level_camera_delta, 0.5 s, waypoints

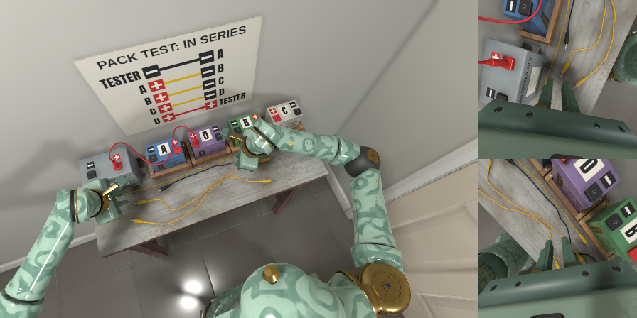R 30 798 342, -26 96 10, 11 -7 99, 18. L -319 799 213, 11 94 33, 42 26 -87, 18. Base. Camera 922, 3 92 40, 100 -4 0

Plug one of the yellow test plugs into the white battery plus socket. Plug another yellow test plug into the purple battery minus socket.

R566543478492489444500 L518545467470537550500 B500500500
